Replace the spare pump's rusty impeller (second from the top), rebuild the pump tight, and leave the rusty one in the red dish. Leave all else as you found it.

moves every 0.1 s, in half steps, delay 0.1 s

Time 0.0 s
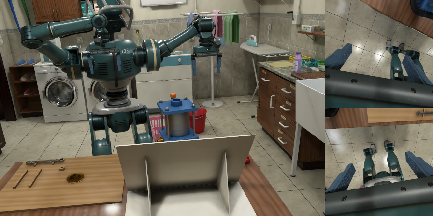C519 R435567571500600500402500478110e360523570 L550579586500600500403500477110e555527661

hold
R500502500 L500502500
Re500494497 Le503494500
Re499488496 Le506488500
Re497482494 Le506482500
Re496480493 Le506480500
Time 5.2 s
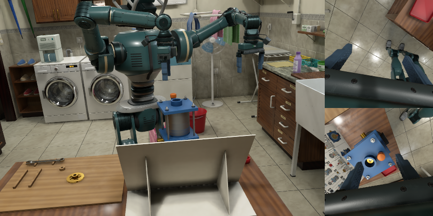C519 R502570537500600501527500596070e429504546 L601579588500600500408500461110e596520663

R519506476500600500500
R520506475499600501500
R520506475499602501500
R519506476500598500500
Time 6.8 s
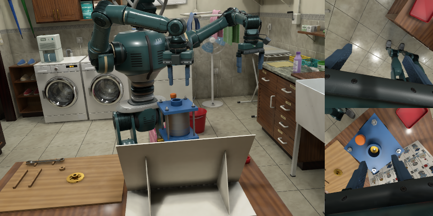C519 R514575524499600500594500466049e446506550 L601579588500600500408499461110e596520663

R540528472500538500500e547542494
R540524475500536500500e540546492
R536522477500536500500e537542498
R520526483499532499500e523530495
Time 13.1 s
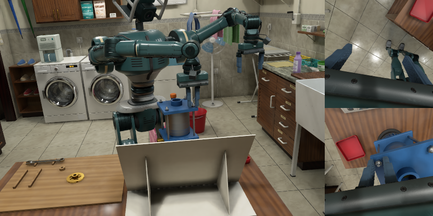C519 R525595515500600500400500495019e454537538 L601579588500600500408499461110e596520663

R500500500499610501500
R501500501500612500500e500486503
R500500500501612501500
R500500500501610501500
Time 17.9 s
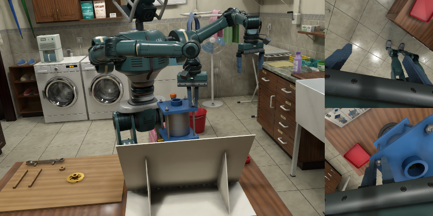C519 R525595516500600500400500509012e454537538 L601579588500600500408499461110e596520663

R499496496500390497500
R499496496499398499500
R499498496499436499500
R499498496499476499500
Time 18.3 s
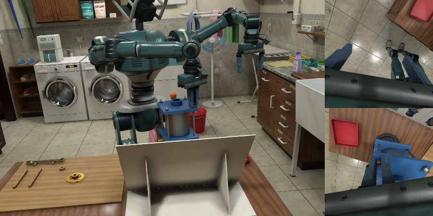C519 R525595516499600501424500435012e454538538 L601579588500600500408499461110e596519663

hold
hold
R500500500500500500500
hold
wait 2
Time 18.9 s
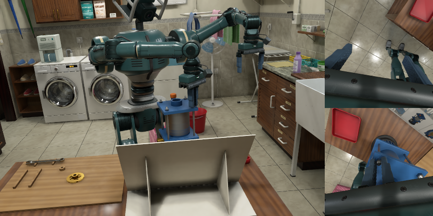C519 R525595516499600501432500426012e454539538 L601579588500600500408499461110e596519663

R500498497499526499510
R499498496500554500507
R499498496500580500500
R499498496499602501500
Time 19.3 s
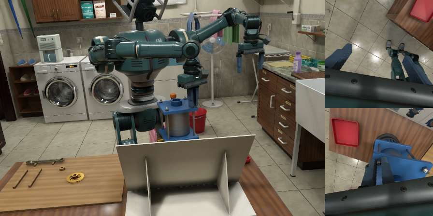C519 R525595516500600501415500447012e454538538 L601579588500600500408499461110e596520663

R499498496499610501500
R499498496500614503500
R500498500501612501500
R501500501500610500500
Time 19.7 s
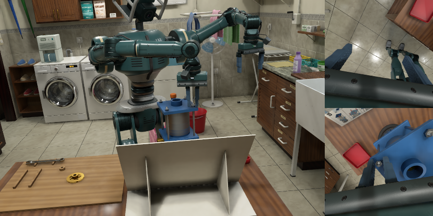C519 R525594515500600501403500526019e454537538 L601579588500600500408500461110e596519663

R500500500499612501500
R500500500500612503500e501484507
R501500501501610501500
R500500500500610500500
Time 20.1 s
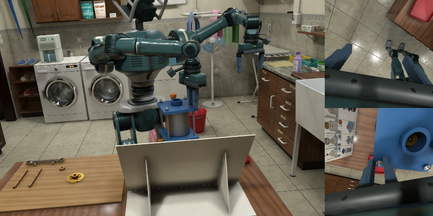C519 R525594515500600500455500589019e454535539 L601579588500600500408500461110e596519663

R500500500500610500500
R500500500501610501500
R501500501501610501500
R501500501500610503500
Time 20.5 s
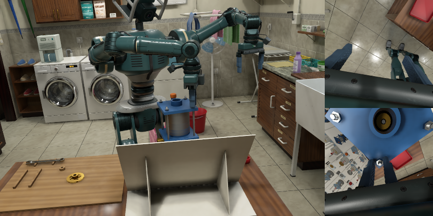C519 R525594515500600500536500593019e454533539 L601579588500600500408500461110e596520663

R500500500499610501500
R500500500500610500500
R499500499501610501500e504484507
R500500500501612501500
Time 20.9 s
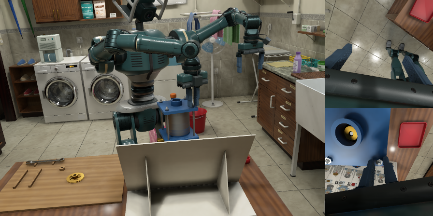C519 R525594515500600500593500537019e455531540 L601579588500600500408500461110e596519663

R501500501499612501500
R500502503500610503500
R500500500501610501500
R500500500501610501500
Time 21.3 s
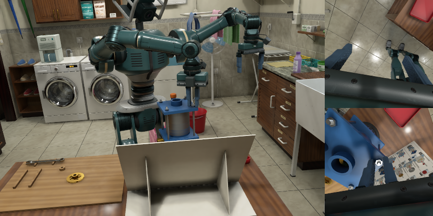C519 R525594516500600500589500455019e456527542 L601579588500600500408500461110e596519663

R500500500500610503500
R500500500499604501500
R500500500500564500500
R499500501500522500500
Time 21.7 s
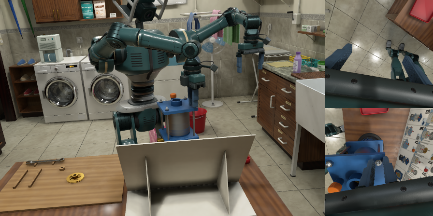C519 R525594515500600500533500405019e457525543 L601579588500600500408499461110e596519663

hold
R500500500
R501500499500496500481
R500500500500476500500
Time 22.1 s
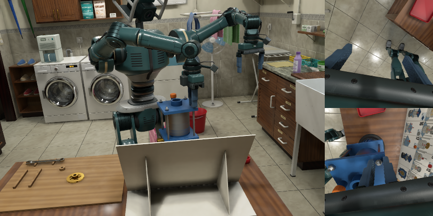C519 R525594515500600500529500404018e457525544 L601579588500600500408499461110e596519663

R500500500500450500500
R500500500501424499500e497504497
R500500500501406499500
R500500500499398499500
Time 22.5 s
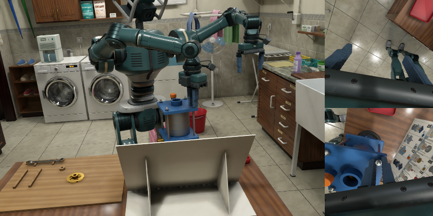C519 R525594516500600500567500426013e457525543 L601579588500600500408499461110e596519663

R500498500499396499500
R500498500501396499500
R500498500501398499500
R500498500500398497500
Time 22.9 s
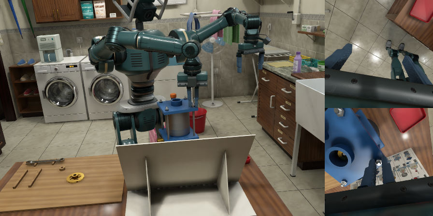C519 R525594516500600500600500494013e456528541 L601579588500600500408499461110e596519663

R499498499499396499500
R499498499499396499500
R499498499500398497500
R499498499500400497500
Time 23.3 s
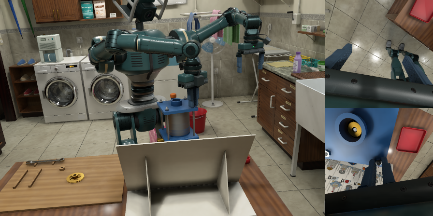C519 R525594516500600500576501565013e455531540 L601579588499600500408499461110e596519663

R499498499500398497500
R499498499501398499500e496506499
R497498497501398499500
R497498497501398499500
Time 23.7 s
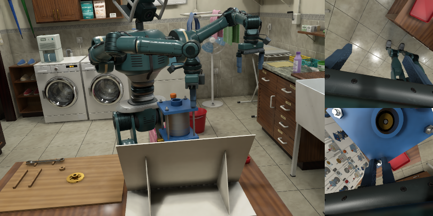C519 R526594516500600500508500600013e454533539 L601579588499600500408499461110e596519663

R497498497499398499500
R497498497499396499500
R497498497500398500500
R499498496500398500500
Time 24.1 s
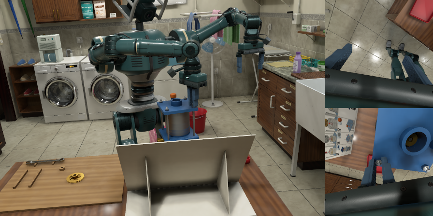C519 R526594516500600500436500577013e454535538 L601579588499600500408499461110e596519663

R499498496499398499500
R499498496499396499500
R499498496499396499500e500498500
R499498496499398499500
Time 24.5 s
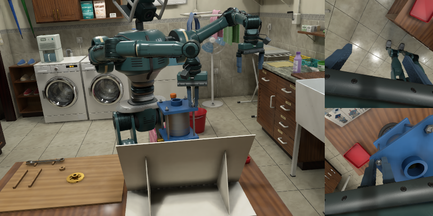C519 R525594516500600501400500510013e454537538 L601579588500600500408499461110e596519663

R499498496499398499500
R499498496499398499500
R499498496499404499500
R499498496500442497500
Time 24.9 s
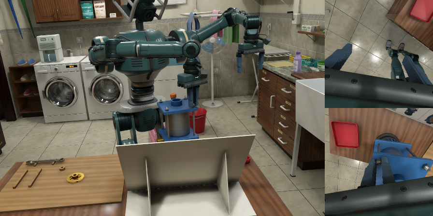C519 R525594516499600500422499438013e454538538 L601579588499600500408499461110e596520663

R499498496500480497500
hold
hold
R500500500500500500500
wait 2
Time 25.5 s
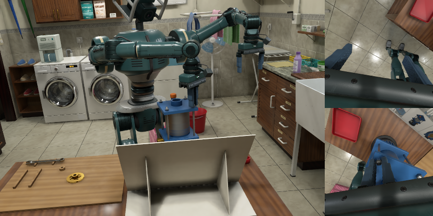C519 R525594516500600500434500425013e454539538 L601579588500600500408500461110e596519663

hold
R500498497500526500510
R499498496500554500506
R500498497500582500500
R500500500500600500500
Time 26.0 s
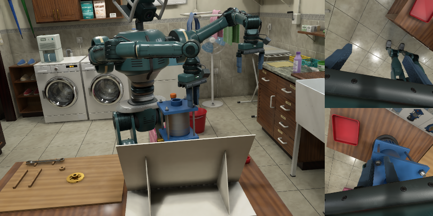C519 R525594515500600500421500439019e454538538 L601579588500600500408500461110e596519663

R501500501501608501500
R500500500501612501500
R500500500500612503500
R500500500500612503500
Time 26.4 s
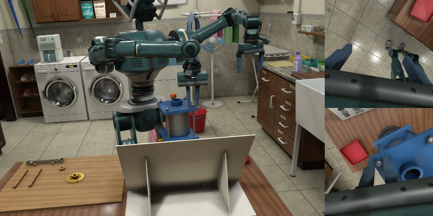C519 R525594515500600500401500513019e454537538 L601579588500600500408499461110e596519663

R501500501500612500500
R500500500500610500500e497486503
R499500501500612500500
R500500500501612501500
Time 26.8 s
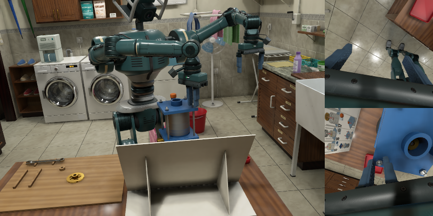C519 R525594515500600500443500582019e454535538 L601579588500600500408499461110e596520663

R500500500501612501500
R500500500500612503500
R501500501499612501500
R500500500499610501500
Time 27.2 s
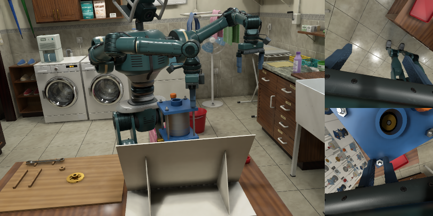C519 R525594515500600500523500597019e454533539 L601579588500600500408499461110e596520663

R500500500501612501500
R500500500501612501500e504484507
R500500500500610500500
R501500501499612501500
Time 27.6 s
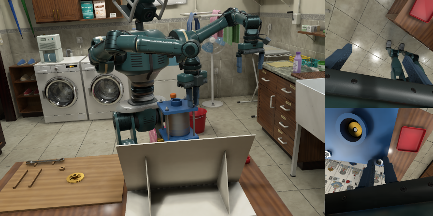C519 R525594515500600500588500548019e455531540 L601579588500600500408500461110e596519663

R500500500500610503500
R500500500501610501500
R500500500500612500500
R499502501499612501500
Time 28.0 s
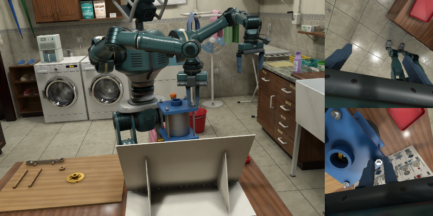C519 R525594515500600500594500467019e456528541 L601579588500600500408500461110e596519663

R501500501501612501500
R500500500501602501500
R499500499500564500500
R500500500500522500500
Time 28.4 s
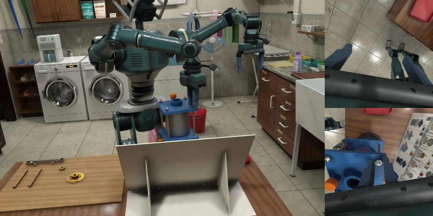C519 R525594515500600500541500409019e457526543 L601579588500600500408499461110e596519663

hold
hold
R500500500500476500481
R500500500500448500500
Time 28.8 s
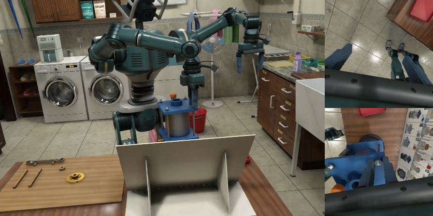C519 R525594515500600500531500405019e457526543 L601579588500600500408499461110e596519663

R500500500500422500500e496506499
R499500499499404499500
R499500499500396497500
R499500499501396499500
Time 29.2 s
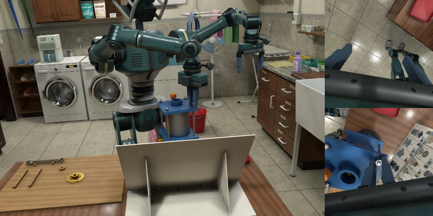C519 R525594516500600500576500435012e456527542 L601579588499600500408499461110e596520663

R499500499500394500500
R499500499499394499500
R499500499499396499500
R499500499499396499500
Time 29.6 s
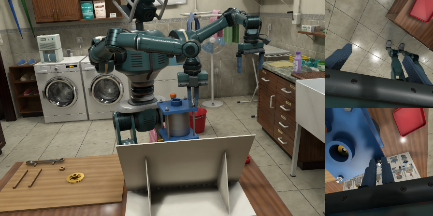C519 R525594516500600500600500508012e455530540 L601579588499600500408499461110e596520663

R499500499499396499500e497504497
R499500499500394497500
R499500499501394499500
R499498499500394500500
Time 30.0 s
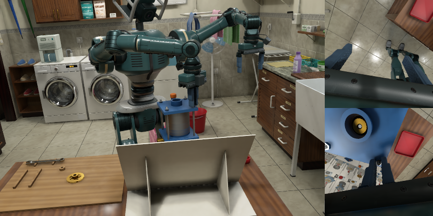C519 R525594516500600500565500576012e455532540 L601579588499600500408499461110e596520663

R499498499499396499500
R497498497500396497500
R497498497500394497500
R497498497499396499500
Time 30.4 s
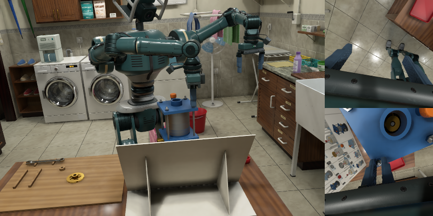C519 R525594516500600500491500600012e454534539 L601579588499600500408499461110e596520663

R497498497500396500500
R499496496500394500500
R499494496499396499500e500498500
R499492496499396499500
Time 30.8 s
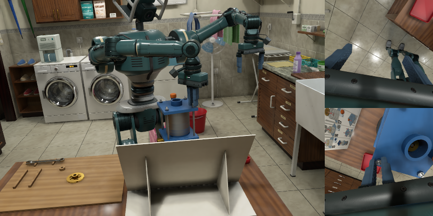C519 R525594516500600500423500563012e454537538 L601579588500600500408499461110e596520663

R499490496499394499500
R499488496499396499500
R499486496500396497500
R499486496500402497500
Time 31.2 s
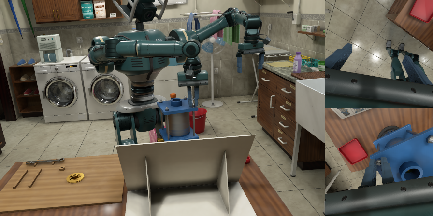C519 R525594516499600501400499490012e454538538 L601579588499600500408499461110e596519663

R499484496497438497500
hold
R499484496499498499500
hold
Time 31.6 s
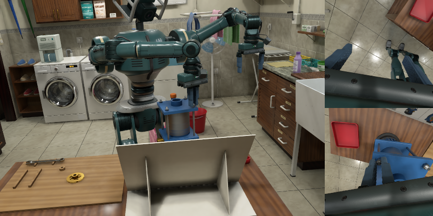C519 R525594516499600501416500446012e454539538 L601579588499600500408499461110e596519663

hold
R499486496499526499510
R499488496497554500507
R499490496497580500500
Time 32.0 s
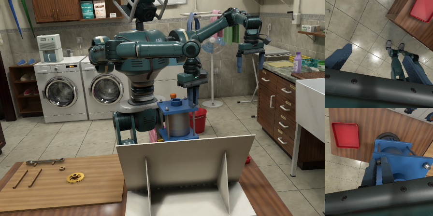C519 R525594516500600501412500452013e454539538 L601579588499600500408499461110e596519663

R501504501500600500500
R501506501501610501500
R501504501501612501500e501488504
R501504501500610500500
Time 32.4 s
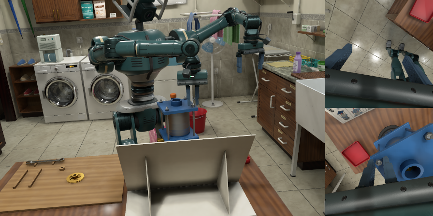C519 R525593515500600500402500520019e454537538 L601579588500600500408500461110e596519663

R500504500500610500500
R500504500501612501500
R500500500501610501500
R500500500500610500500
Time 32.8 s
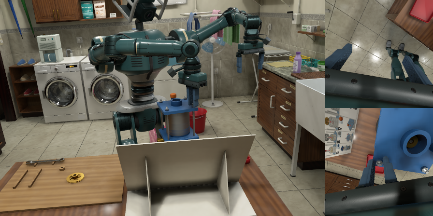C519 R525594515500600500449500586019e454535538 L601579588500600500408500461110e596519663

R500500500500612500500
R500500500500610503500
R500500500500612503500
R501500501501610501500e504484507
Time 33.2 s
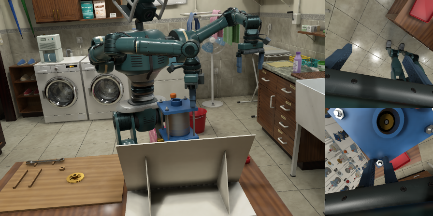C519 R525594515500600500529500596019e454534539 L601579588500600500408500461110e596519663

R500500500500602500500
R500498500500564500500
R499500501500524500500
hold
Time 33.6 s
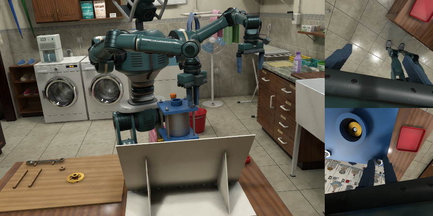C519 R525594516500600500583500555019e455531540 L601579588500600500408499461110e596519663

hold
R500500500500474500481
R500500500500448500500
R499500499500424500500
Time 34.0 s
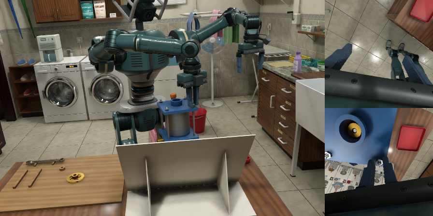C519 R525594516501600500581500559014e454531540 L601579588500600500408499461110e596519663

R499500499500406500500
R499500499499400499500
R499500499499398499500
R499498499500396500500
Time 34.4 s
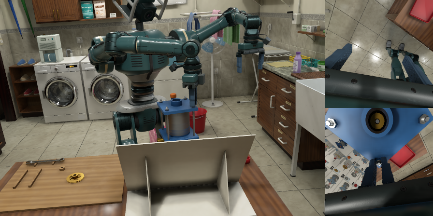C519 R525594516500600500528500596012e454533539 L601579588500600500408499461110e596519663

R499496499500398500500
R499496499500398500500
R499496499499398499500
R499496499500398497500
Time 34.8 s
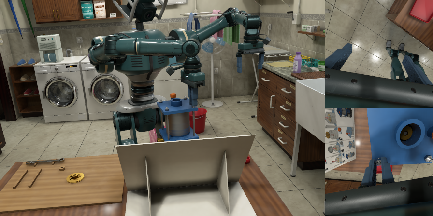C519 R525593516500600500453500588012e454535538 L601579588500600500408499461110e596519663

R499496499501398499500
R500496497500398500500e503500503
R499496499497404500500
R499496499499440499500
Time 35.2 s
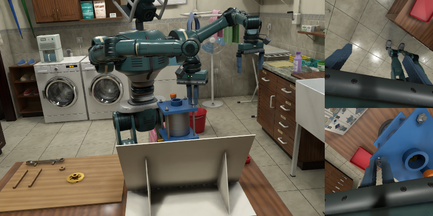C519 R525593516500600501405500530012e454537538 L601579588499600500408499461110e596520663

hold
hold
hold
R500488497
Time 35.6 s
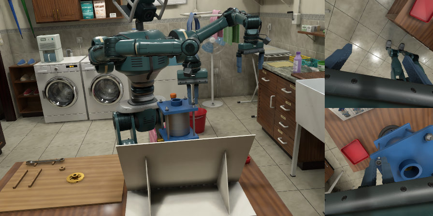C519 R525592516501600501400500504012e453537538 L601579588500600500408499461110e596520663

R497476497499502501500
R489466500499510501500
R474468505500516500500
R450476509500522500500
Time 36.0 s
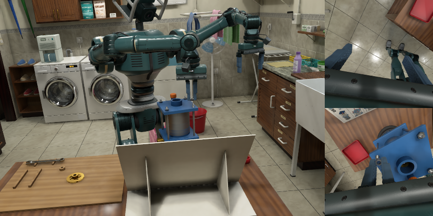C519 R524587516500600500400500509012e453534538 L601579588500600500408499461110e596520663

R425488511500524500500
R406494512500528500500
R399496514501530501500
R398494515501530501500e397482494
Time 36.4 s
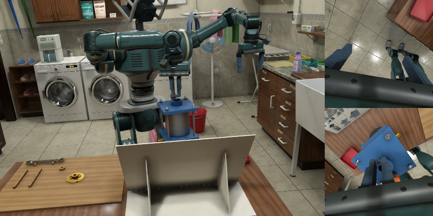C519 R507584518501600499404501528012e436530534 L601579588499600500408499461110e596520663

R396494516501532501500
R395496515501532501500
R395498515501532501500
R398504515501532501500
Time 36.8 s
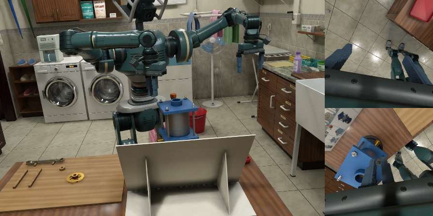C519 R484583522501600500413501549012e413528533 L601579588499600500408499461110e596520663

R398512515501534501500
R404528512501534501500
R411546511501534501500e417522530
R421566510500534500500
